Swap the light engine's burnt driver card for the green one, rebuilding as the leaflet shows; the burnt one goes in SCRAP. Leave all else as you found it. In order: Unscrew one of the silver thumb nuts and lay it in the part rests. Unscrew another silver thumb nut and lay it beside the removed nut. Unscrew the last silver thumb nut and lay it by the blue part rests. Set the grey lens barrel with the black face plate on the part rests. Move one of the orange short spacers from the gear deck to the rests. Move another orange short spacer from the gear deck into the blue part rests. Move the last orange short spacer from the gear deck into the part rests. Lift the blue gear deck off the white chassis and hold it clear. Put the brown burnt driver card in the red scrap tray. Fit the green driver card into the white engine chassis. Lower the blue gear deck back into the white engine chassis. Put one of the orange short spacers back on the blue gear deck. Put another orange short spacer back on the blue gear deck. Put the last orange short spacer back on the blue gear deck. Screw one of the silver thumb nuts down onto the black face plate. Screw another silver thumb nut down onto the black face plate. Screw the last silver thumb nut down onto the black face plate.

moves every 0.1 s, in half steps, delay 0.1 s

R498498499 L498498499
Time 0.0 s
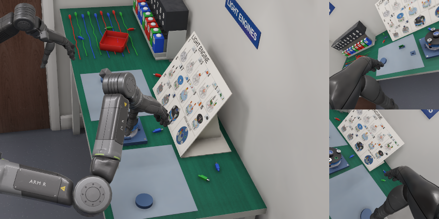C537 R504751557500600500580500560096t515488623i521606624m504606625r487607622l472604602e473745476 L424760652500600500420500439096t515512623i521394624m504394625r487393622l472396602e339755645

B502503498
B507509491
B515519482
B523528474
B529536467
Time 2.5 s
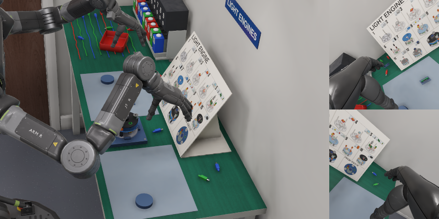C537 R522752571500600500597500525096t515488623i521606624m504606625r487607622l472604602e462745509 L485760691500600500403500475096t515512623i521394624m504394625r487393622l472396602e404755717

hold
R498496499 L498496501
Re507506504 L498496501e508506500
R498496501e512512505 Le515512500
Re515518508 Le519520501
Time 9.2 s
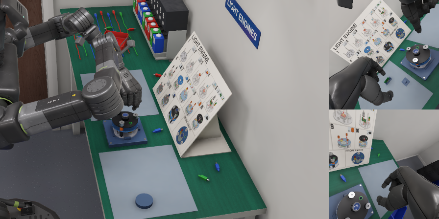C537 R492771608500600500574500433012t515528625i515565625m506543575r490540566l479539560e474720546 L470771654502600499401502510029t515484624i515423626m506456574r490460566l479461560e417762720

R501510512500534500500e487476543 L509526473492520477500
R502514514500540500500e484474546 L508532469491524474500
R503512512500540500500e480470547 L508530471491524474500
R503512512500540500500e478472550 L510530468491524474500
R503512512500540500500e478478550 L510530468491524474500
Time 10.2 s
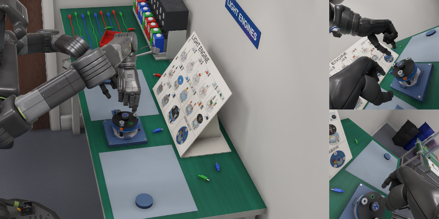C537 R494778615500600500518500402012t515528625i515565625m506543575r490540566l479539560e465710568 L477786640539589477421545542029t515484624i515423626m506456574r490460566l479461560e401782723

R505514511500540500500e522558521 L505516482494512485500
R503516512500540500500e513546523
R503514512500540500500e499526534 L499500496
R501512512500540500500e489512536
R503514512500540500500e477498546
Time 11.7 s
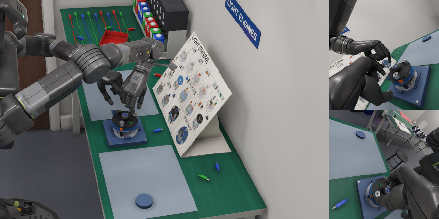C537 R496786622500600500451500413012t515528625i515565625m506543575r490540566l479539560e460720588 L478789637544585471429553546029t515484624i515423626m506456574r490460566l479461560e397786722

R498506499 L502504491
R498516499500498500500 L503510482
R498524499 L504514478502502499500
R499524498 L506514478
R499520498e498510507 L506514478
R498516499 L502514479
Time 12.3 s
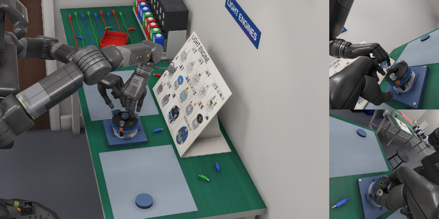C537 R496790623500600500451500413012t515528625i515565625m506543575r490540566l479539560e461722589 L479792633544585471429553547029t515484624i515423626m506456574r490460566l479461560e399789720

R498508499 L500514485
R497504497 L500516492
L501516496
L499516498
Rl500500499 L499514498
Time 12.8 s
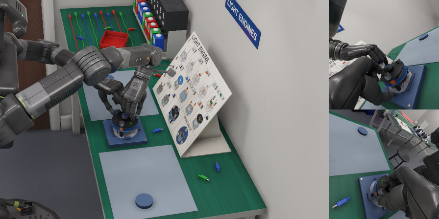C537 R496793622500600500452500413012t515528625i515565625m506543575r490540566l479539560e460723590 L480796631544585471429553547029t515484624i515424626m506456574r490460566l479461560e399792718

L499512498
hold
L498504499
hold
hold
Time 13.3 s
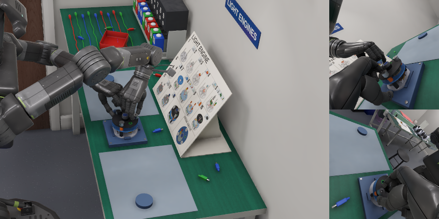C537 R496793623500600500451500413012t515528625i515565625m506543575r490540566l479539559e460723590 L480798631545584471430554547030t515484624i515422626m506456574r490460566l479461560e398793717

Li501502500
Rt500504500i500497500
R499498498t500506500i500495500 Li501503499
Ri500495500
Rt500505500i500495500
Rt501504499i501496499 Li500504500
Rt501511496i502489496m500500497r500500498l500500499
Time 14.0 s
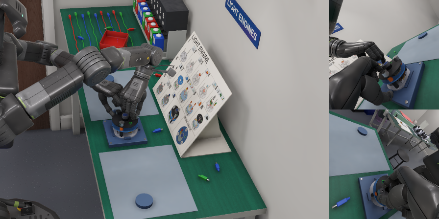C537 R496793623500600500451500413004t515533625i516561626m506543574r490540566l479539559e460723590 L480798631545584471430554547030t515484624i515422625m506456574r490460566l479461560e398793717

Rt502518493i503482493r500500497l501500497
Rt502520492i503480492m500500497 Li501505500
R499498496502492499500t502520493m500500497r500500497l501501497
R499498496500460500500t502519493m500500497r500500497e505490486
R499498496500426500500m500500497l500500498e511482472
R499498496500406500500m500500497r500500497l500500498e519480455
R499498496502402499500e528486443 Li500506500
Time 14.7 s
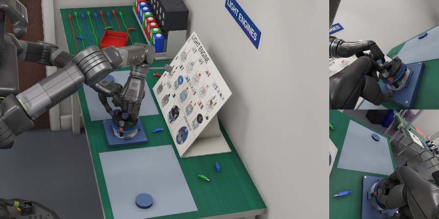C537 R496793622499600500483499401003t515534624i516560625m506544569r490540561l479540555e461721587 L480798631545584471430554547030t515484624i515422625m506456574r490460566l479461560e398794717

R499498498500402500500m500500497r500501497l500501498e535502432
R501498498499402498500e539512429
R502498499501402498500t501519493m500500497r500501498l500501498e531506431 Li501506500
R500498500501402498500
R499498498500402500500
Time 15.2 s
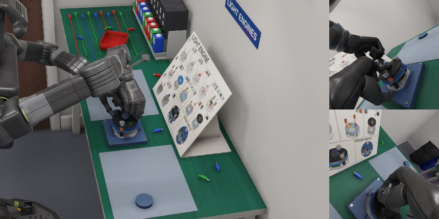C537 R496793622500600500563500422003t515534624i515560625m506544565r490541557l478541552e469720570 L480798631545584471430554547029t515484624i515423626m506456574r490460566l479461560e398794717

R499496498500408500500m500501498r500501499l500501499
R499498498500440500500
hold
Rr499501499
hold
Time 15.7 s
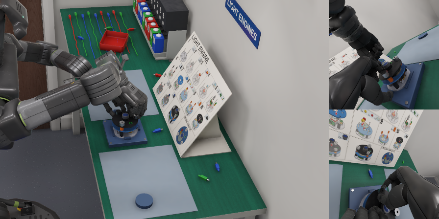C537 R496793622500600499593500464004t515534624i515560625m506545562r490542556l478542551e471717557 L480798631545584471430554547029t515484624i515423626m506456574r490460566l479461560e398794718

hold
Rt501510497i502490497
R499496498502506499500t500501500i500500501r501500500 Li501505499
R499496498502538499500t500499500i500501500
R499498498500574500500t500499500i500501500e494514560
R498500499500596500500t501499499i500502499
R498498501500600500500t501498500i500503500
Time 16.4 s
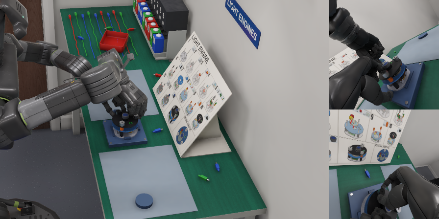C537 R497793622500600500582500443007t514531624i516562626m506545562r490543556l478542551e471718562 L480798631545584471430554547029t515484624i515423625m506456574r490460566l479461560e398794718

R498498499500600500500t501498500e507562554
R499498498500598500500t500498500m500500502r499499502l500499501e513580540 Li501506499
R498500494501598502500m500499505r500499504l500498504e504556536
R498500494500594500500t500499500m500497506r500499503l500499503e486514541
R497498497498578501500m500500505r500499506l501499505e470476548
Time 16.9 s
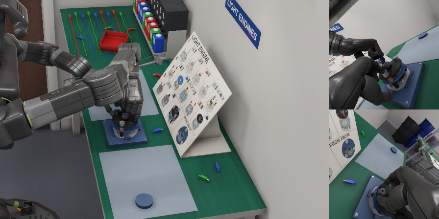C537 R497793623500600500510500400011t515529624i516565626m506544564r490542558l478541552e471731575 L480798631545584471430554547029t515484624i515423625m506456574r490460566l479461560e398794718

R498498499500560500500m500500504e462460552 Li500506500
R499496498500550500500m500501505l500500503e455456554
R499496498502546499500i499501500m500500505r500500502l500500502e455468554 Le501502498
R500496500502532499500m500500502r500500502e469486540
Rm500500502r500500502 Li501506500
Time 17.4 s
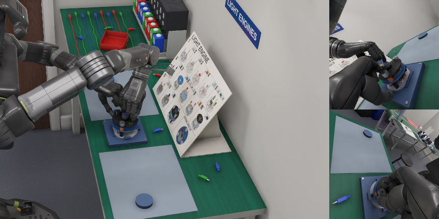C537 R496793622500600499456499410011t515528624i515565626m506543573r490541564l478540557e462723588 L480798631545584471430554547029t515484624i515423625m506456574r490460566l479461560e398794718

R499500496l501500501
hold
hold
Rl500499501
Rt500501500i500497500
Rt500504500i501494500
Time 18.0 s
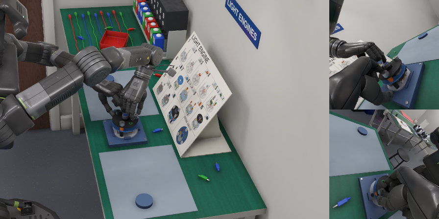C537 R497793623500600500451500413012t515528624i515566626m507543574r490540566l479539559e461723589 L480798631545584471430554547029t515484624i515424626m506456574r490460566l479461560e398794717

Ri501493500
Rt500504500i501493500
R497498497t500504500i500498499
Rt500502499i501494498m500500499
R498500499500498500500t500507498i501491497m500500497r500500498l500500498
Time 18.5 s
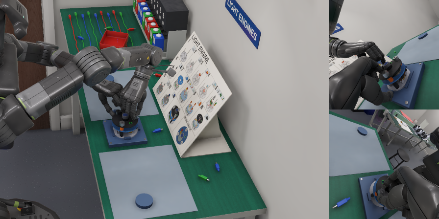C537 R496793622500600500451500413006t515531625i516561626m507543575r490540566l479539560e461723589 L480798631545584471430554547029t515484624i515424626m506456574r490460566l479461560e398794717

R499500498500468500500t501511496i502487496r500500497l501500497e499492496
R499500496500432500500m500500497e506480476
R499498496500408500500t501511497m500500497r500500497l501501497e515476458
R499498498500402500500m500500497r500500497e524484444
R499498498500400500500m500500497l500500498e530494438 Li500505499
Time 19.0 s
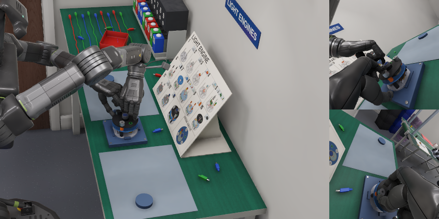C537 R496793622500600500496500400005t516532624i516559625m507544570r490540562l479539556e462719585 L480798631545584471430554547029t515484624i515423626m506456574r490460566l479461560e398794717

R498498499500398500500m500500497r500500497l500500498e540510427
R500498500502400499500e536510421
R500498500502402499500t499511497m500500497r500501497l500501498 Li501505499
R499498498499400498500
R498498499499404498500m500500497l500501498
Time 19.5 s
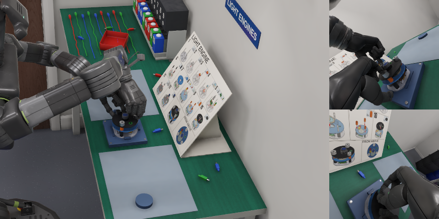C537 R497793622500600500574500432005t516532624i516559626m507544566r490541558l479540553e470719567 L480798631545584471430554547029t515484624i515424625m506456574r490460566l479461560e398794717

R498498499500432500500m500501498r499501498e505486449 Li501504500
hold
hold
hold
hold
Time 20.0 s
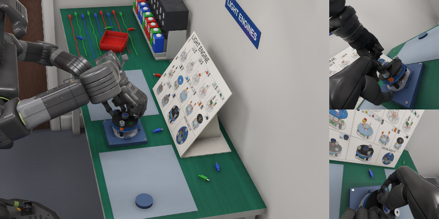C537 R496793623500600500594500465005t516532624i516560626m507545564r490542556l478541551e471716557 L480798631545584471430554547029t515484624i515424625m506456574r490460566l479461560e398794717

Rt499506498i501492498r500501500l500501500
R499498496502506499500t500501500i500499500r500501500l500501500 Li500503500
R499498496502538499500t500499500i500501500r500499500l500499500
R499498496500574500500t500498500i500501500r500499500l500499500
R498498499500596500500t500498500i500502500e492522575
R498498501500600500500t500498500i499502500e498538567
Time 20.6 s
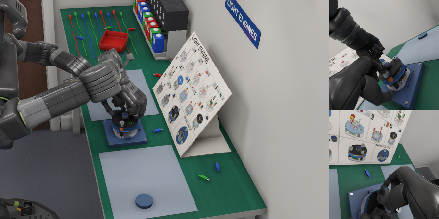C537 R496793622500600500582500443008t516530624i515562626m507545564r490541556l478541551e470718562 L480798631545584471430554547029t515484624i515423625m506456574r490460566l479461560e398794717

R500498500500600500500t500498500i499503500e511570553
R499498498500600500500t500499500e515584539
R498500494500600500500e503556541
R498502494500596500500i500502499m500499504r500499502l501499502e488516545
R499500496498578501500i500501499m500500504r500499506l501499505e473482545
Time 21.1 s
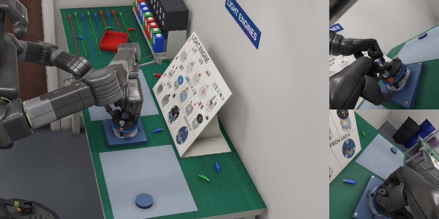C537 R496793622500600500511500401012t516528624i515565626m507545564r490541556l478541551e471731575 L480798631545584471430554547029t515484624i515423625m506456574r490460566l479461560e398794717

R499498498500558500500m500499503r500499505e462458552
R498496499500546500500t499500500m500498505e457456553 Li500503500
R499496498502544499500r500500502l500500502e456466552 Le502498499
R500496500502534499500r500500502e465482539
R501498498502518499500m499500502r500500502l500500502
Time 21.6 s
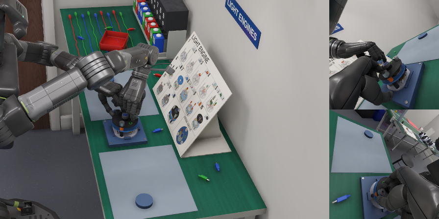C537 R496793622500600499458499409011t515528624i515566625m507542570r490540562l478540556e462723587 L480798631545584471430554547029t515484624i515423625m506456574r490460566l479461560e398794717

Rr500500502
Rm500501502r500500502l501500502 Li501504500
Rr500500502
hold
R498498499m500501501
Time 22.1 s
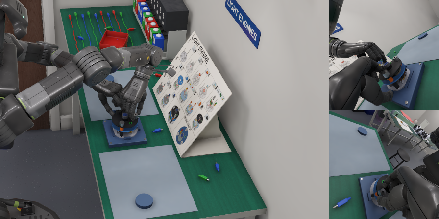C537 R497793622500600500451500413012t515528624i515566625m507543573r490540566l479539559e461723589 L480798631545584471430554547029t515484624i515423625m506456574r490460566l479461560e398794718

Rt500505500i500496500
R498498499
R498498499t500505500i500495500
Rt500499500i500495500
Rt500501500i500499500
Rt501505499i501496499
R498500499500478500500t501510497i501492497m500500497r500500497l500500498
R497500497500442500500t501512496i502489496e502480483
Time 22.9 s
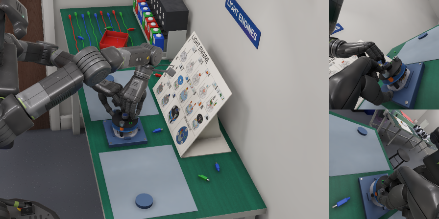C537 R496793623500600500451500413006t515532625i515562626m507544574r490540566l479539559e461723589 L480798631545584471430554547029t515484624i515423625m506456574r490460566l479461560e398794718

R497498497500412500500m500500497r500500497l501500497e513476463 Li500503500
R499498496500400500500t500511497m500500497r500500497e525482447
R499498498500400500500m500500497l501501498e530492438
R499498498500400500500m500500497r500500497l500500498e536502428
R499498498500398500500e539514425
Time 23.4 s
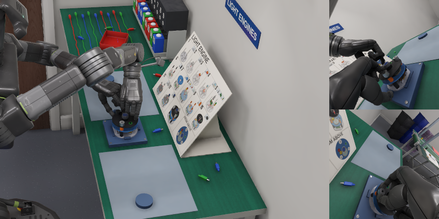C537 R496793623500600500517500402004t516533624i516560625m507544569r490540561l479540556e464718580 L480798631545584471430554547029t515484624i515423626m506456574r490460566l479461560e398794717

R499498498500400500500t499511497m500500497r500501497l500500498
R499498498502400499500
R499496498502400499500i501489497m500500497r500501498l500501498
R499498498499420498500
R498498499499456498500m500501498r500501498l500501498
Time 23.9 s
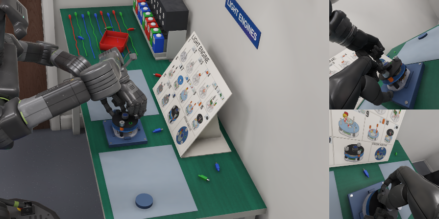C537 R496793623500600500587500450004t515534624i516561625m507544565r490541558l479540553e470717561 L480798631545584471430554547029t515484624i515423626m506456574r490460566l479461560e398794718

hold
hold
R499498498t500508498i502491498r500501500
R499498498501508502500t500502499i500497499r500500501e496494507
R499498498501540502500t500499500i500501500
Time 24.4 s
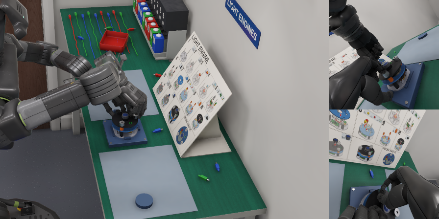C537 R496793623501600500595499468004t515534624i515562626m507545563r490542556l478541551e471717557 L480798631545584471430554547029t515484624i515423626m506456574r490460566l479461560e398794718

R499498498500574500500t500499500r500499500
R499498498500596500500t500499500i500502500 Li501503499
R499498498500600500500t501498500i500502500
R499498498500600500500t501497500i500503500e509566549
R498498499500600500500i500502500e516586541 Li500504500
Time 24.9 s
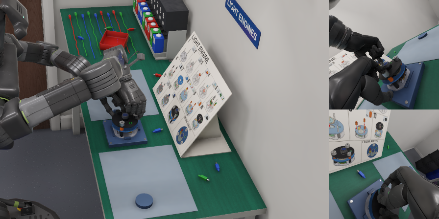C537 R496793623500600500560500420008t515531624i515564626m507545563r491541557l478541551e470721569 L480798631545584471430554547029t515484624i515423625m506456574r490460566l479461560e398794718

R499500496500600500500t500498500m500498503r500499502l501498502e504560545
R499500496500596500500m500500506r500499506l501498505e487518543
R497500497498578501500m499500506r500500505l500499504e477488544
R497498497498556501500m499500507r500500503l500500503e465462545
R499498496500544500500r500500502l500500502e458452551
